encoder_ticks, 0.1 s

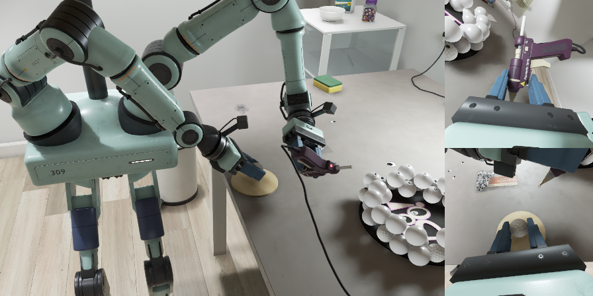R joints -48 62 8 103 135 13 -2, 157 366 44, -6 75 -65, 100 8 0, 35. L joints 76 27 4 121 89 74 43, 245 465 93, 93 -23 -29, -6 -86 50, 43. Torso joints 287. Camera 953 92 635, -82 20 -53, 23 97 0
1498,2756,2142,3225,3585,2197,2027,35,2916,2355,2093,3423,3056,2886,2534,43,287

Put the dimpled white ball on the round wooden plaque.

1482,2756,2125,3227,3600,2207,2024,29,2917,2356,2093,3423,3056,2888,2534,33,287
